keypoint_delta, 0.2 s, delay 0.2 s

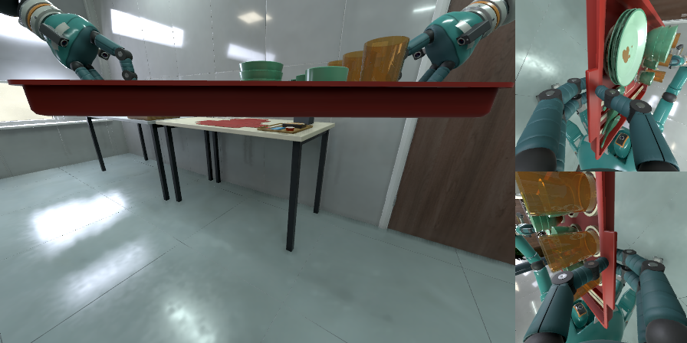R 244 -19 395, -77 64 0, 64 77 -1, 0, tips 0 2 141, 12 19 147, -12 19 147. L -236 -20 405, 77 63 0, 63 -77 0, 1, tips 0 0 142, 12 -18 147, -12 -17 147. Base. Head 0 21. Camera 958, 0 35 94, 100 0 0

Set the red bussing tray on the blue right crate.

R499497500505505501499498501t500514492i500470484m500470484 L500497500495506501500499501t500486493i500533480m500530483 B565530530
